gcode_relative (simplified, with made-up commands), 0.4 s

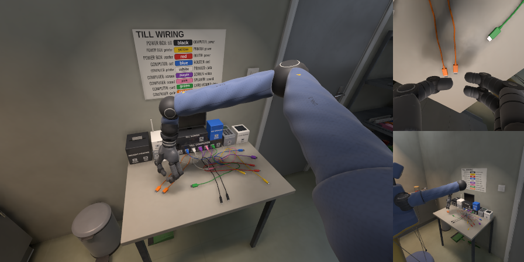R 691 -47 896, -13 16 -98, -81 -59 1, 21, tips 0 -23 158, 15 21 160, -15 21 160. Base. Head -17 32. Camera 143 -30 1499, 81 -25 -54, -29 -96 0

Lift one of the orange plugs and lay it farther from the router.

G91 G1 X-2.7 Y5.6 Z0.0 A0.3 B-0.3 C2.1 S21.3
